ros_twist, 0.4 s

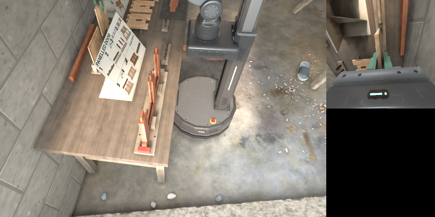R 687 -21 1031, 0 -1 -100, 100 -3 0, 16. Base. Camera 173 1164 1849, 8 -55 -83, -99 -11 -2

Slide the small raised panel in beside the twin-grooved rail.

twist: {linear: {x: -0.095, y: 0.087, z: 0.146}, angular: {x: -0.02, y: 0.03, z: 0.01}}
gripper: {position: 0.000}
cmd_vel: {linear: {x: 0.000, y: 0.000}, angular: {z: 0.000}}
